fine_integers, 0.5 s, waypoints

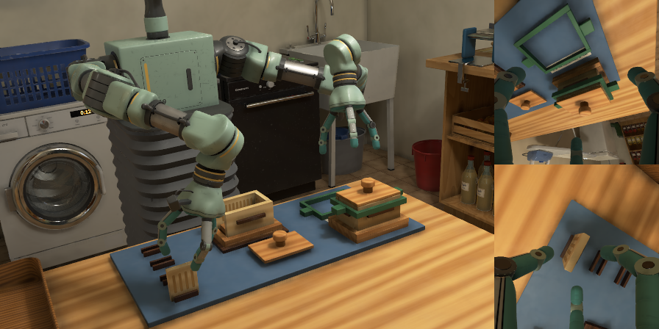R 640 -186 98, -1 -38 -93, -100 1 0, 68, tips 0 -41 146, 37 21 147, -37 21 147. L 498 316 176, 37 -17 -91, 4 98 -17, 140, tips 0 78 147, 67 -39 147, -68 -39 147. Base. Camera 1539 -467 622, -85 40 -35, 45 89 -8
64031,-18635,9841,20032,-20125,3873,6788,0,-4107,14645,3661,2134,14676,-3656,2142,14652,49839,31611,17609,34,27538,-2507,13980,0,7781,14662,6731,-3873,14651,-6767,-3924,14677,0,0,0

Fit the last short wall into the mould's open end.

64105,-19422,7844,19972,-20240,3961,2703,0,-1842,14648,1703,991,14684,-1831,1056,14658,49854,31600,17601,36,27543,-2492,13972,0,7750,14622,6715,-3858,14605,-6711,-3918,14605,19,3,1
